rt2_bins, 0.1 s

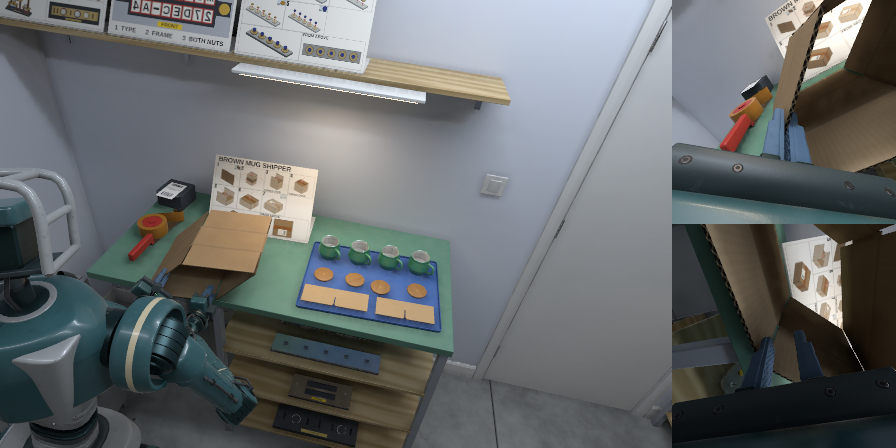R 528 -132 28, 99 2 -13, 13 0 99, 25. L 533 20 81, 100 1 1, 1 -73 -68, 3. Base. Camera -453 -566 1104, 81 3 -59, 11 -99 10

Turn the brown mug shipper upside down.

0 128 129 125 128 128 128 255 128 131 130 118 127 128 254 128 128 128
